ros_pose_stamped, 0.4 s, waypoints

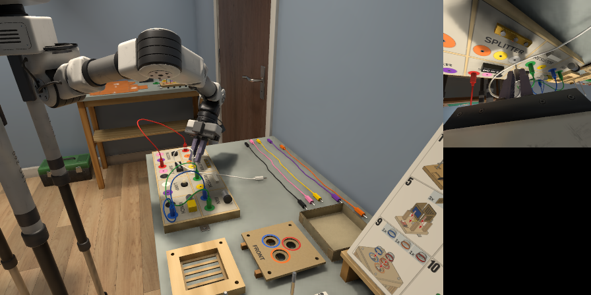R 589 -69 871, -44 -44 -78, 71 -70 0, 12. Base. Camera 455 -869 1285, 25 87 -43, 96 -28 -3
pose: {position: {x: 0.5891, y: -0.0689, z: 0.8708}, orientation: {x: 0.871, y: 0.364, z: -0.306, w: 0.126}}
gripper: {position: 0.0121}
base: {forward: 0.0000, left: 0.0000, turn_left: 0.000}

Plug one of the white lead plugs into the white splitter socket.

pose: {position: {x: 0.5881, y: -0.0685, z: 0.8654}, orientation: {x: 0.871, y: 0.364, z: -0.306, w: 0.126}}
gripper: {position: 0.0000}
